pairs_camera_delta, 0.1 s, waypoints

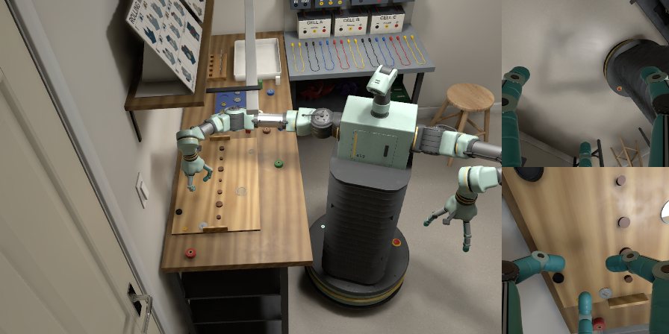R -225 65 1850, 7 70 71, 74 44 -51, 55, tips 0 -35 137, 31 18 136, -31 17 136. L 673 205 1488, 7 71 71, -95 -18 27, 142, tips 0 82 147, 71 -41 147, -71 -41 147. Base. Camera 1451, -6 -71 -71

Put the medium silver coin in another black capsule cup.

R: position x=+1 y=+6 z=-3 rotation rx=+0.0 ry=-0.1 rz=-0.1 grip=-1 thumb thumb_x=+0 thumb_y=+1 thumb_z=-1 index index_x=-1 index_y=-1 index_z=-2 middle middle_x=+1 middle_y=+0 middle_z=-2 | L: position x=+0 y=+0 z=+0 rotation rx=+0.0 ry=+0.0 rz=+0.0 | base forward=+0 left=+0 turn_left=+0.0
